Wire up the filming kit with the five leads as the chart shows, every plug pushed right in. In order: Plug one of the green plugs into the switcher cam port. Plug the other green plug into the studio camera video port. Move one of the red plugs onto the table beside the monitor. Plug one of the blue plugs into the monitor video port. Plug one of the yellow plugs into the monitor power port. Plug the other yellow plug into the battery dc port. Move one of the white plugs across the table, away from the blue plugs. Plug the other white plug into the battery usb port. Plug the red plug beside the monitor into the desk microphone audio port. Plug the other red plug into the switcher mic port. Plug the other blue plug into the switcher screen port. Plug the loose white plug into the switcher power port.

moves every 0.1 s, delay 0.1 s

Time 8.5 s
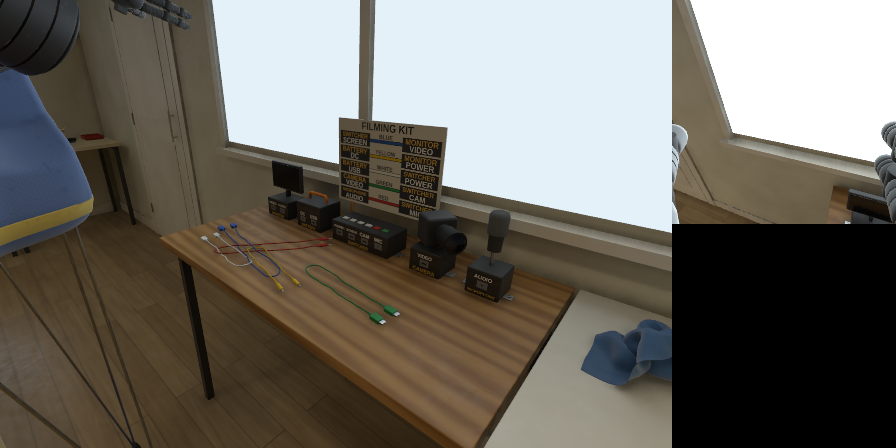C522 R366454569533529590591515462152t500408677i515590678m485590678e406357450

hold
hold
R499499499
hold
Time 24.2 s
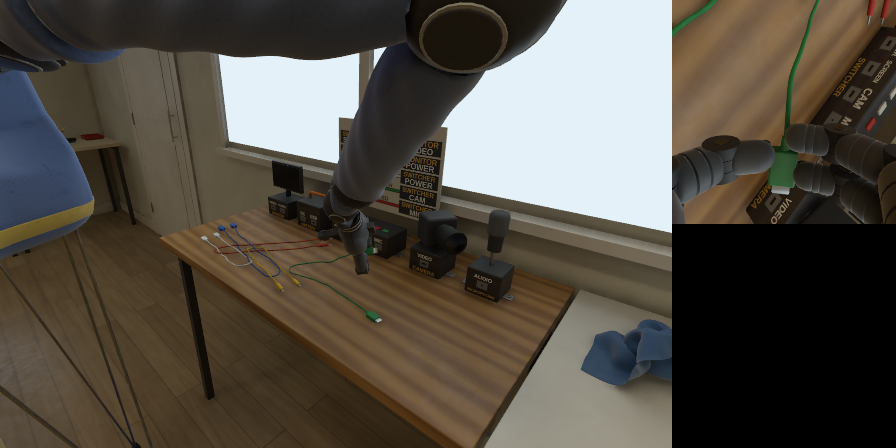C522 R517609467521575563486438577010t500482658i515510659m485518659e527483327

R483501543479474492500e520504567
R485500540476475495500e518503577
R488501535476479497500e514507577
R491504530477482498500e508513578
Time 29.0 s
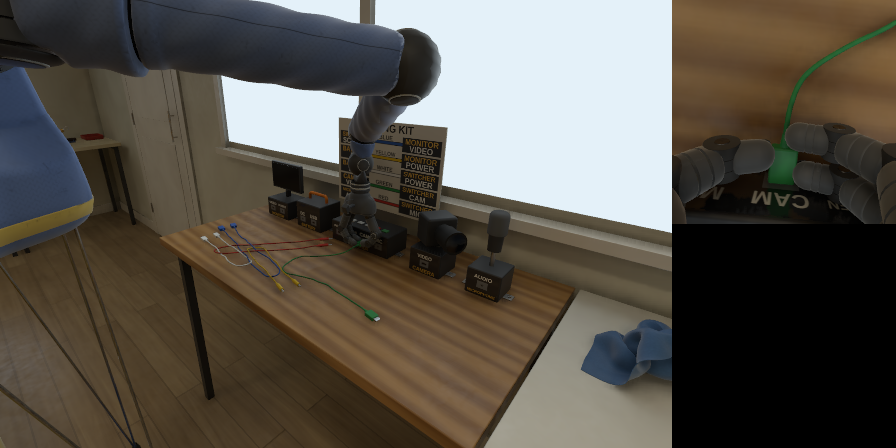C522 R519624509500600496425502566010t500482659i515510661m485518660e529495414

R506499506
hold
R505499506
R504499505
R501499501
R499499499500500500500i500486491
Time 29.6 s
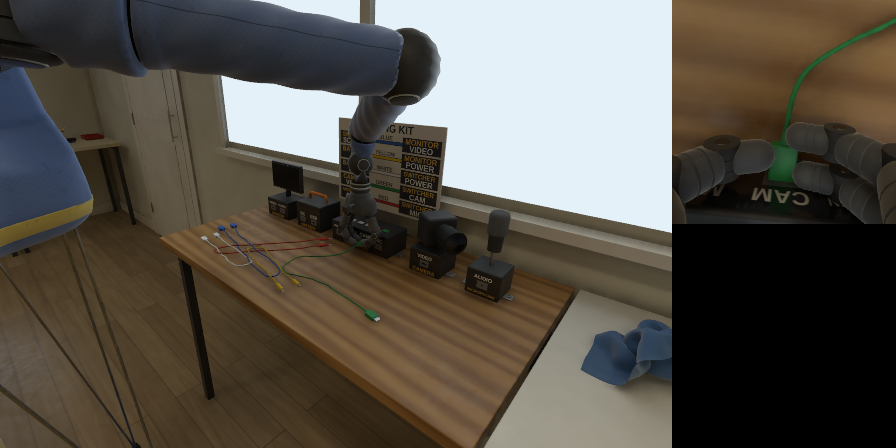C522 R519624509500600496425502566010t500482659i515510661m485518660e530495414

R498499499t500508495i500495495m500493496
Rt500498499i500508498m500502499
Rt500493500i500511498m500507500
Rt500492501i500514500m500507500
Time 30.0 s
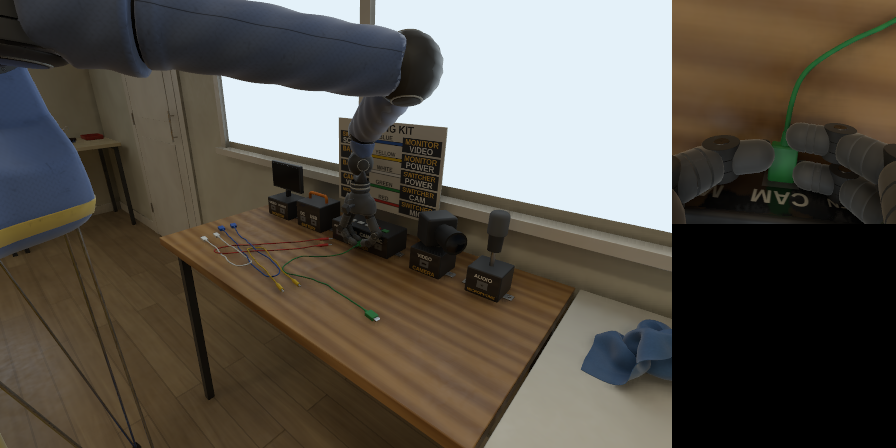C522 R519625509500600496425502566013t500480658i515513659m485519660e530494414

Rt500493501i500509501m500507501
Rt500497500
Rt500500499m500503500
R499497498t500501500m500499500
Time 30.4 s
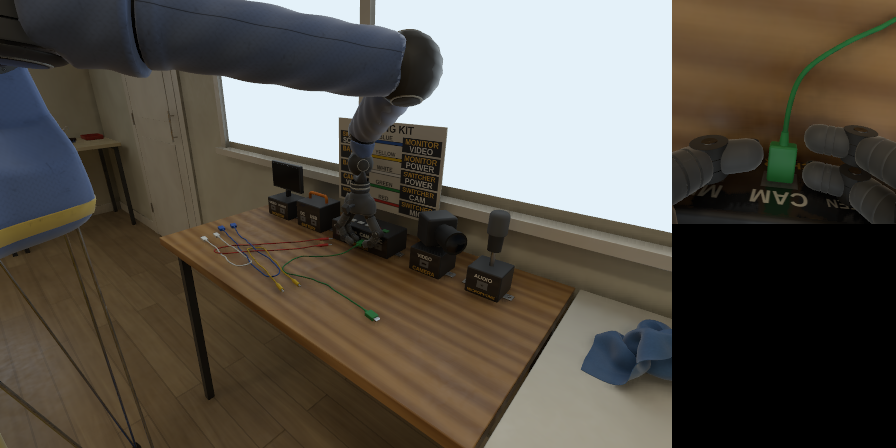C522 R519625509500600496425502566030t500473659i515524660m485526660e530494414

R498493498
R496486496t500498501i500502500m500500499
R492478492501501500500t500498500m500501500
R489471487504502499500e508483475
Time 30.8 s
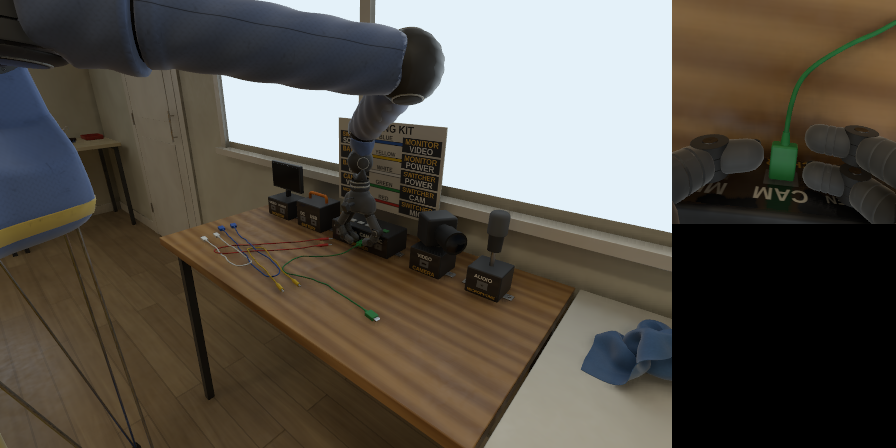C522 R518621507500600496425502566030t500473659i515525660m485526660e531492410

R487466480510506499500e512481453
R486465475515509499500e513486432
R491475470518511499500e509495423
R496486468518513500500
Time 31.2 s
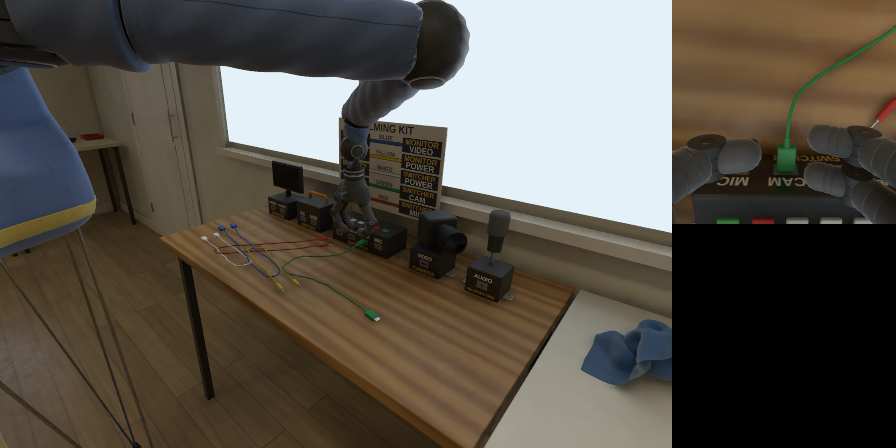C522 R513607499503599513432492573032t500472659i515526660m485526660e535486385

R499493467518513501500
R500495467519514501500
R502497465520516502500
R502500463521518503500
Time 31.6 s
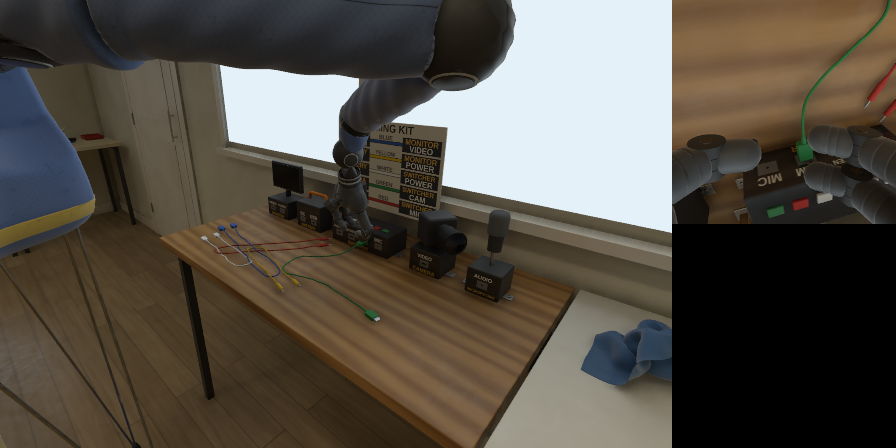C522 R513605486509592538448472581032t500472659i515526660m485526660e533486351

R503501461521519504500
R504501457521521505500
R506502454520522507500
R507502449516524509500
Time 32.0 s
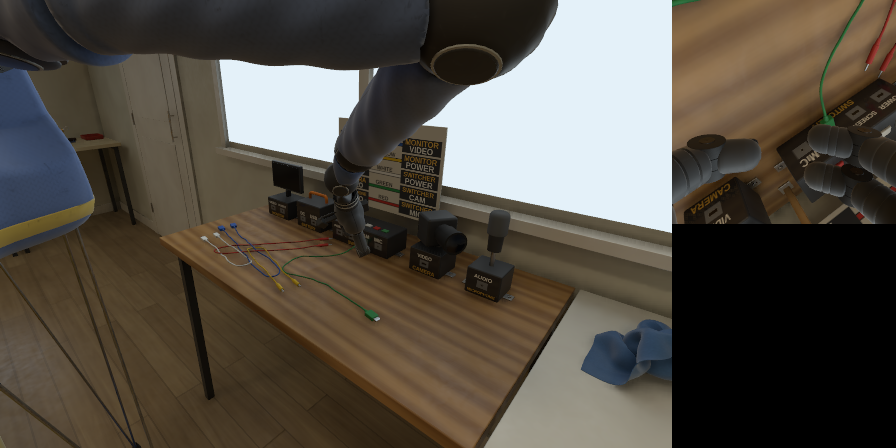C522 R514605469518579559476446580032t500472659i515526660m485526660e525481323

R508502444510527513500e480482454
R507502444502528516500e481484461
R506503449494527518500e486489473
R506504456489526519500
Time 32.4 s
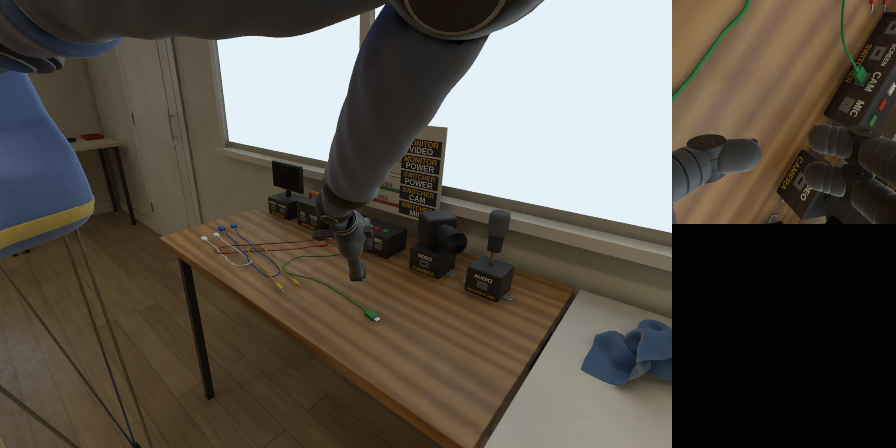C522 R518606446526578557520438576032t500472659i515526660m485526660e517474307

R506510464485524519500
R506514472483523519500
R505518480481523519500
R503522489478522518500
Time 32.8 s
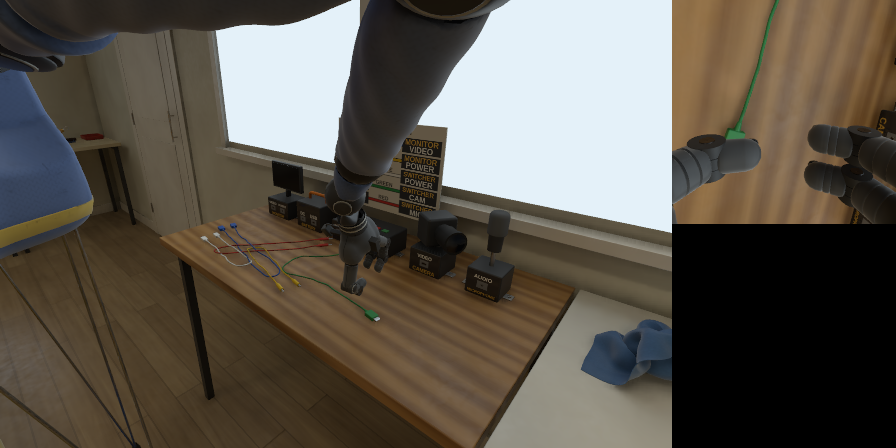C522 R520611430518593532561465571032t500472659i515526660m485527660e520476312

R502521496478518516500
R501514500482513511500
R500507501488508507500
R499502501493503503500
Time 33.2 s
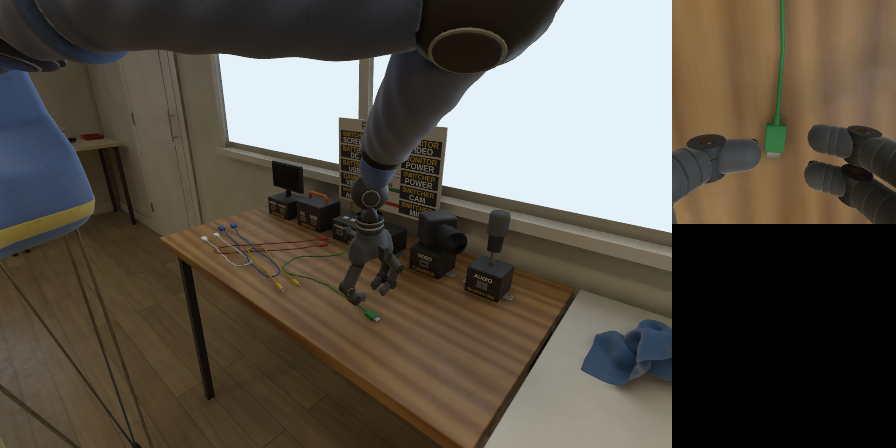C522 R520620428502600504581496558032t500472659i515526660m485527660e528483330

R498499500
hold
hold
hold
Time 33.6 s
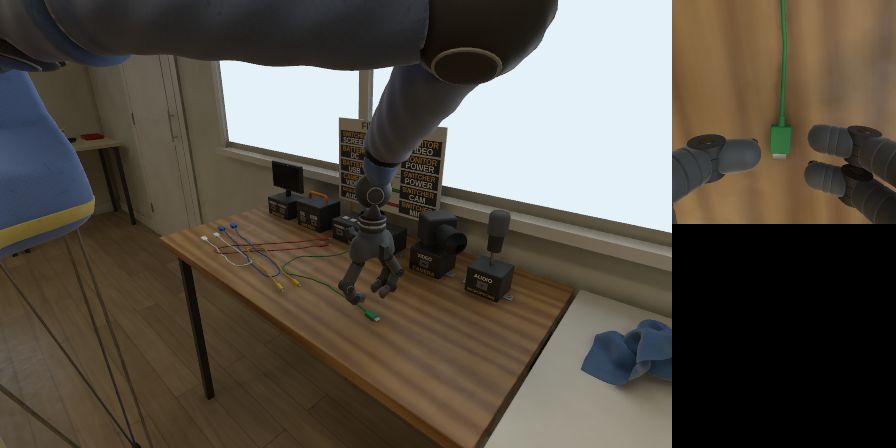C522 R520620428500600500582500557032t500472659i515526660m485527660e529484333

hold
R500500500
hold
hold
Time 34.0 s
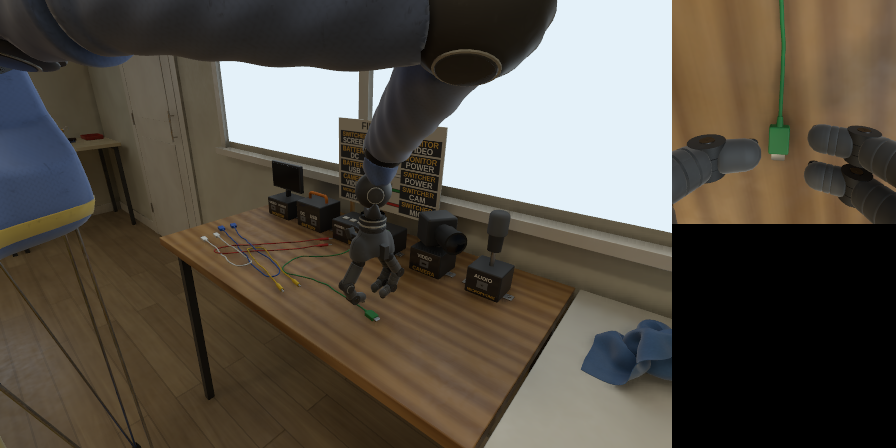C522 R521621428500600500582500557032t500472659i515526660m485527660e529484333

hold
R498504500498500498500
R498511499496500495500
R497518499493500492500
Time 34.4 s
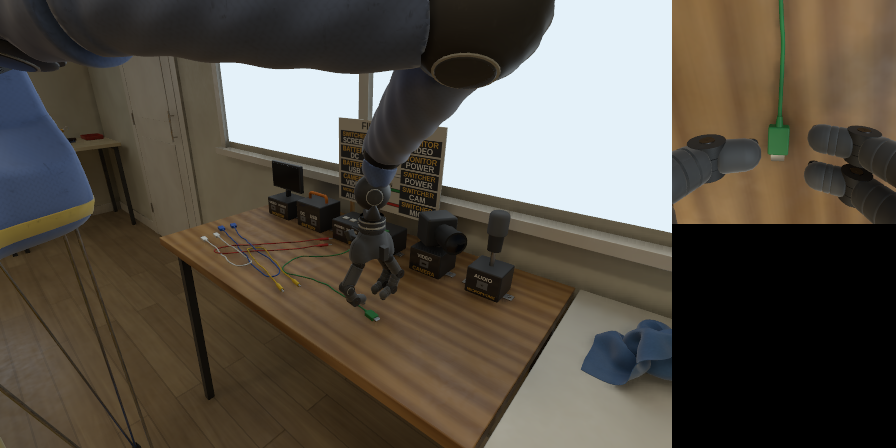C522 R521623428503600497582499557032t500472659i515526660m485527660e530485336

R496520498492500491500e508512534
R496518500495500494500e505511525
R498513500e502507511
R498509498
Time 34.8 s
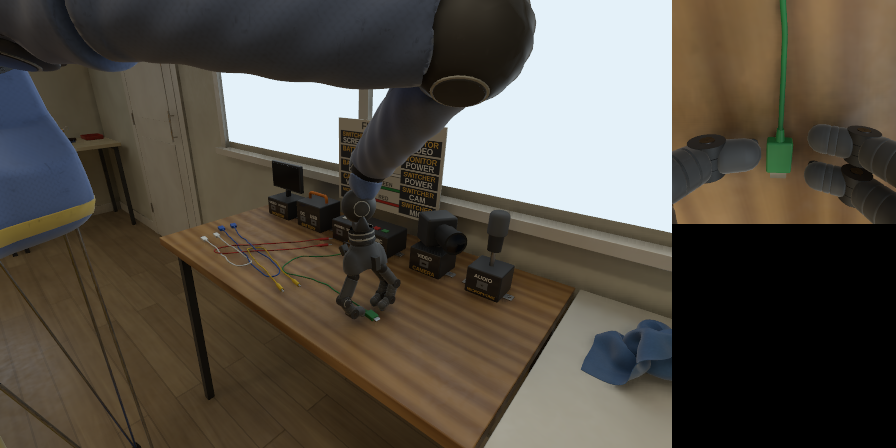C522 R520632427511599489582497557032t500472659i515526660m485527660e532490346

R499504499
R499503499i500501501
hold
Rt500500501i500501502
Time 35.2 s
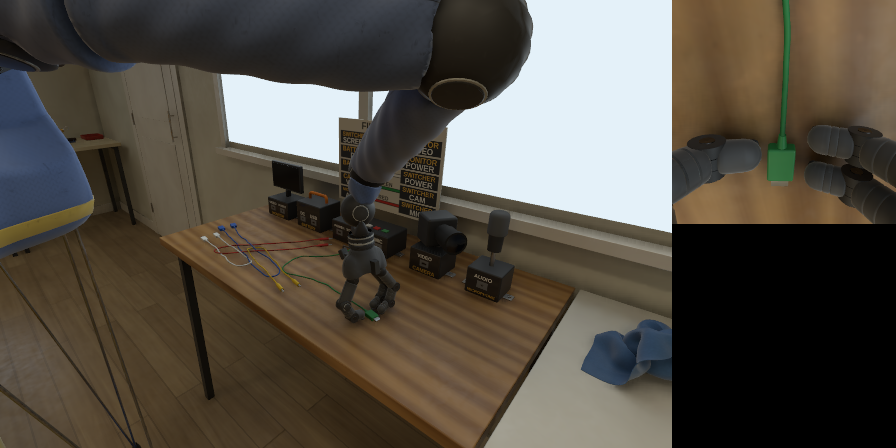C522 R520632427511599490582496557032t500472658i515526658m485527660e532490347

hold
Rt500504501i500498502m500496500
Rt500505501i500497502m500495500
Rm500495500
Rt500503501i500497502m500495500
Ri500497502m500495500
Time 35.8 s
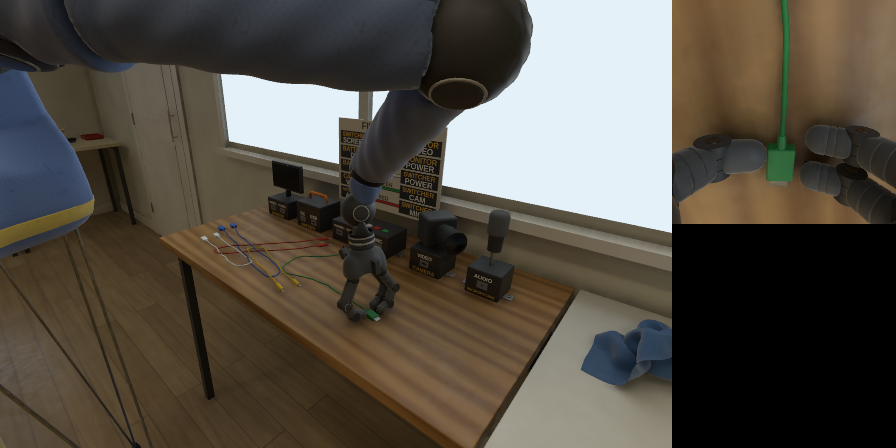C522 R521632427511599490582496557024t500476658i515524659m485522660e532490347

Rt500502501i500496502m500495500
Rt500503500m500495500
Rt500498500i500496501m500500499
Ri500496501m500501499
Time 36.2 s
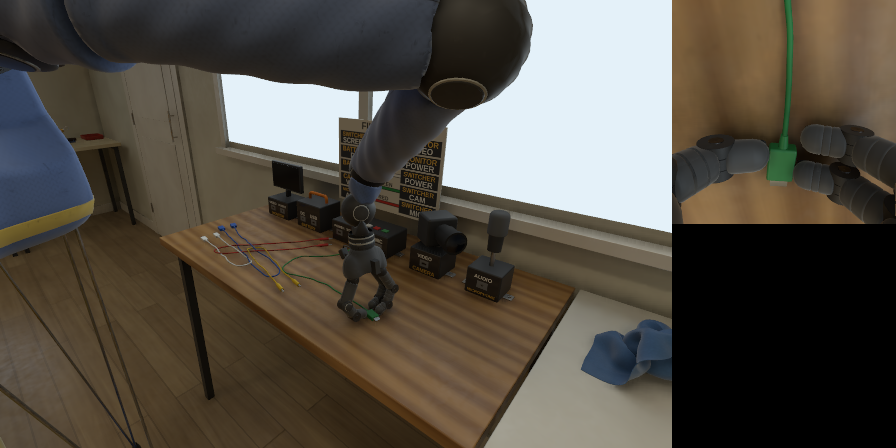C522 R520632427511599490582496557018t500478658i515520659m485517661e532490347

hold
Ri500497502
Ri500497502
Ri500497502
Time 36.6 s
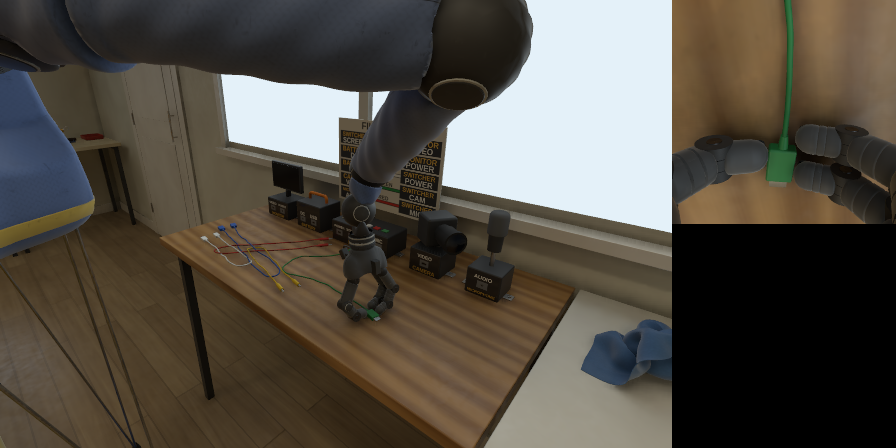C522 R521632428511599490582496557018t500477657i515517658m485519660e532490347

Ri500497502
Ri500497502
Ri500497502
Ri500497502
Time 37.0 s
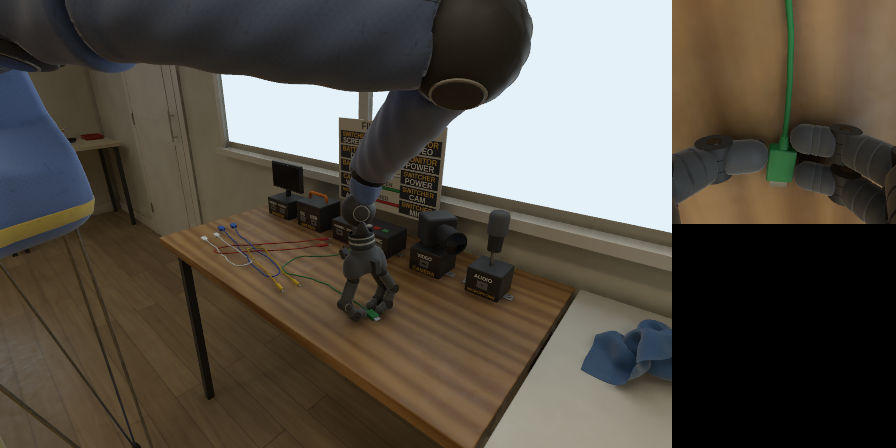C522 R521632428511599490582496557016t500477657i515513658m485519660e532490347

Ri500497502
Ri500497502
Rt500503500i500501501m500498499
Rt500510497i500496499m500493497
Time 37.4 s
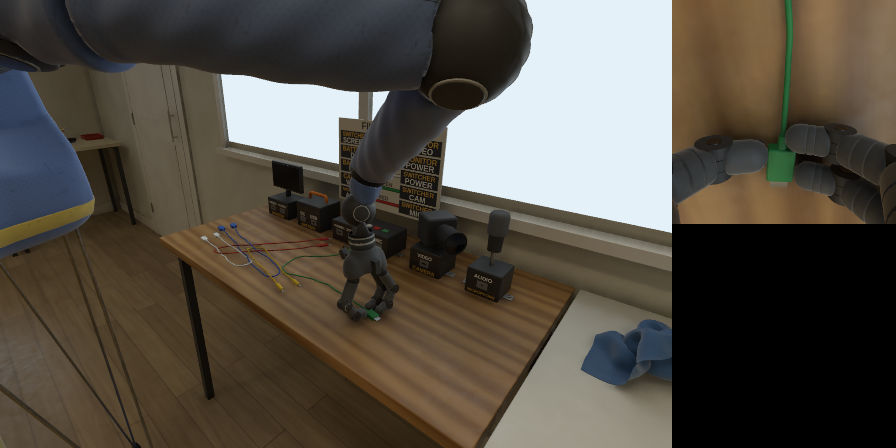C522 R521632428511599490582496557015t500477657i515510658m485519660e532490347

Rt500515494i500492496m500489495
Rt500516492i500489495m500487494
hold
hold
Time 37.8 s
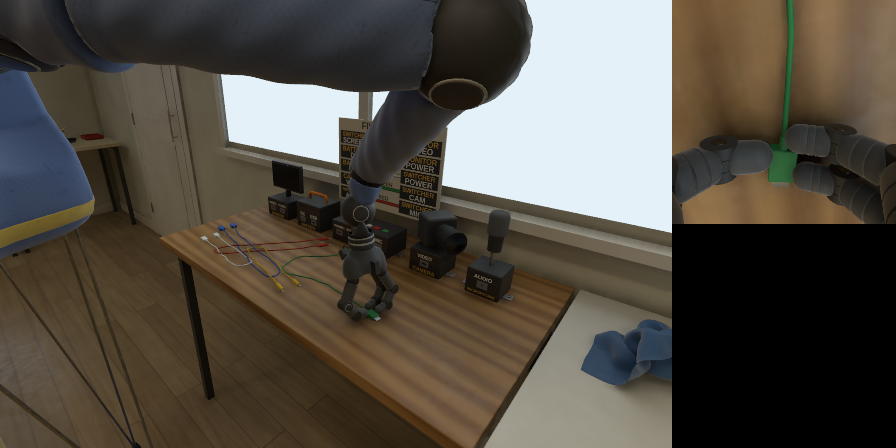C522 R520632427511599490582496557011t500480657i515510658m485517659e532490347

hold
Rm500487494
hold
R498500499
R498496499
R499490499
R499478499501498500500t500514493i500489496m500488495
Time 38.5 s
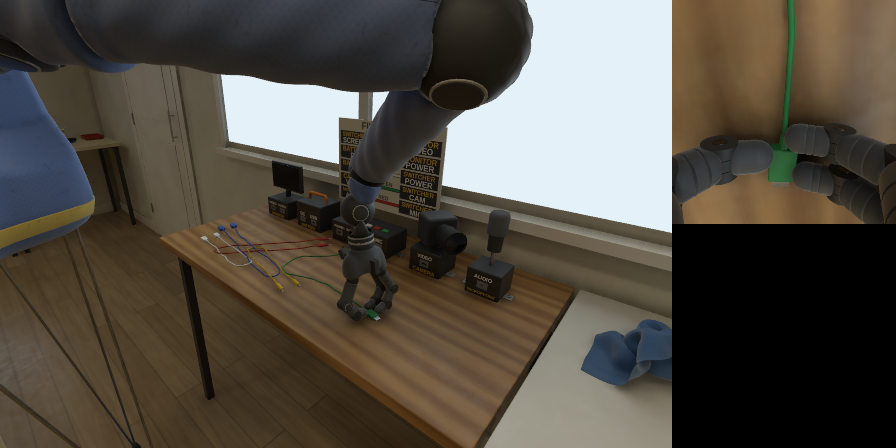C522 R520631427511599490582497557010t500480657i515510658m485517659e532490346

R500467500503495499500t500511495i500492497m500490496
R503461505510486497500
R508460510516476495500t500514493i500489495m500487495
R513469514516471493500t500516491i500488493m500486493
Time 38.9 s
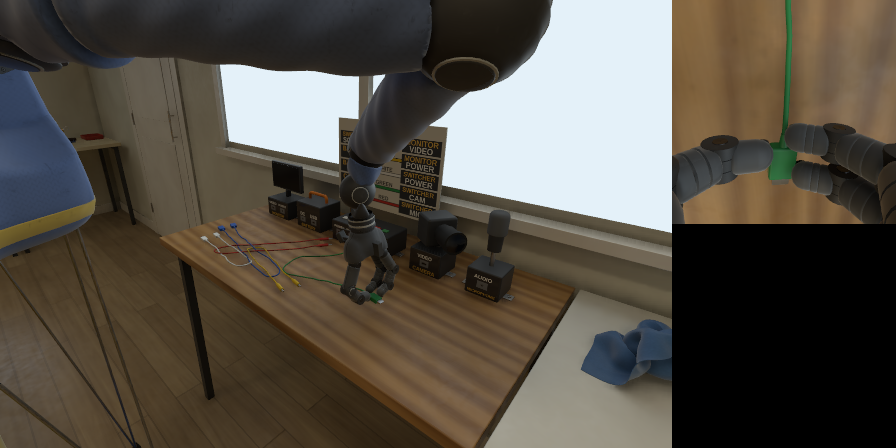C522 R523616430516599506568485572010t500481658i515510660m485517660e528482330

R516482517514469491500t500517491i500487493m500485493
R517491520513468490500t500517490i500486492
R520494523509466489500
R523497526503463487500
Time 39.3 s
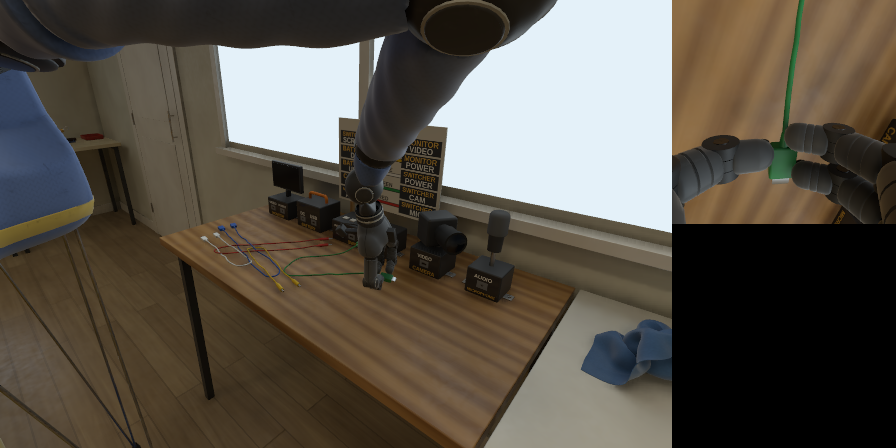C522 R531611439520593530524465591010t500481659i515510661m485517661e523478318

R525501530499459486500
R527505535492455489500
R529508536484454492500
R528513535481457495500e521518566
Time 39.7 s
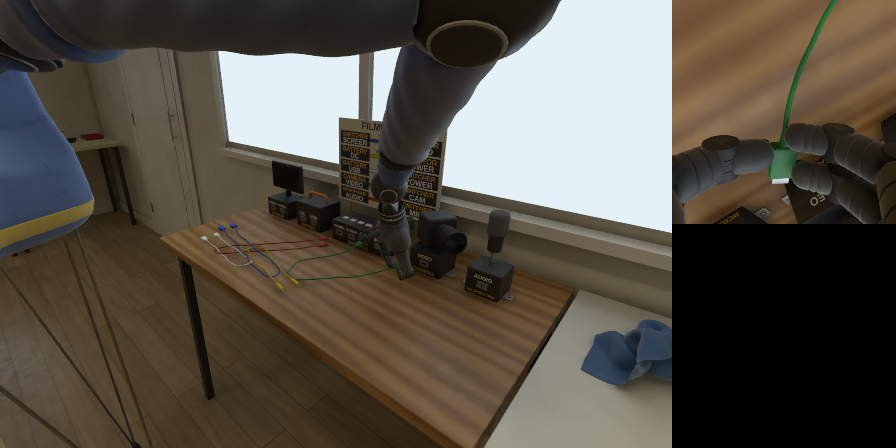C522 R543614453513594531458477588010t500481659i515510661m485517661e528482330

R525518532482463499500
R521519526485472501500
R514519519490485501500
R509513510
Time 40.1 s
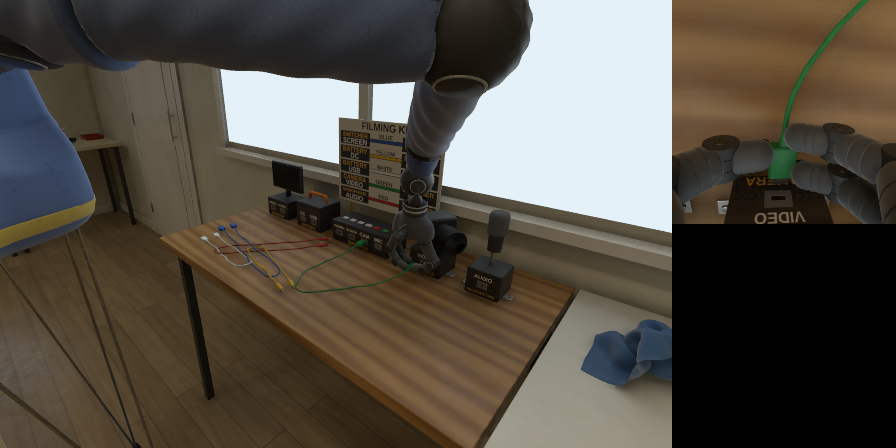C522 R552623464503599514426492567010t500481659i515509661m485517661e534488355

R505506506499499499500t500517490
R503501503t500516491i500487493m500486493
Rt500513493i500489494m500488494
hold
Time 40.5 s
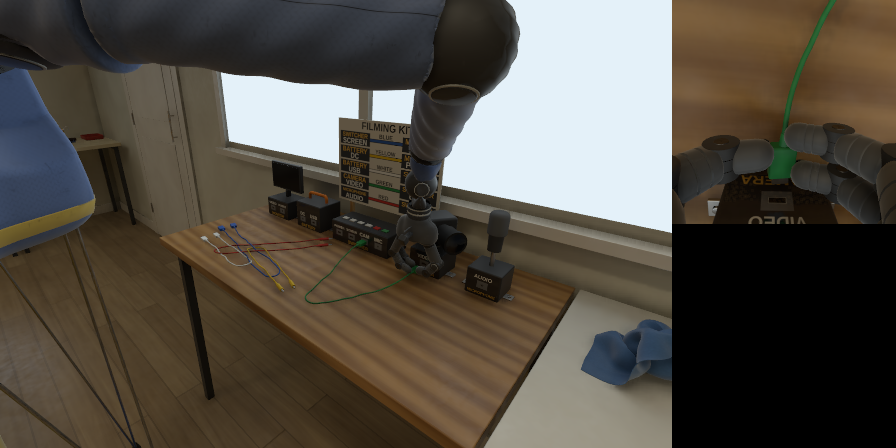C522 R554624466503599514425493566009t500481659i515509661m485516661e534490359

R498499500
hold
hold
hold
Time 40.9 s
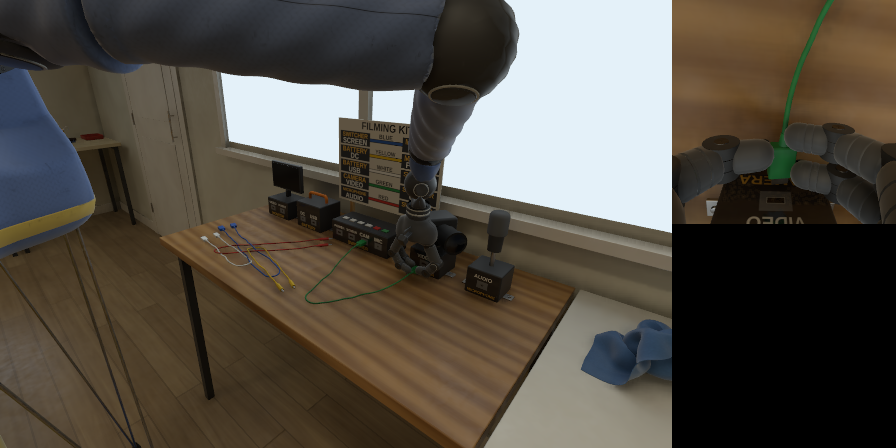C522 R554625466503599513425493566009t500481659i515509661m485516661e534490359

R498497498
hold
hold
hold
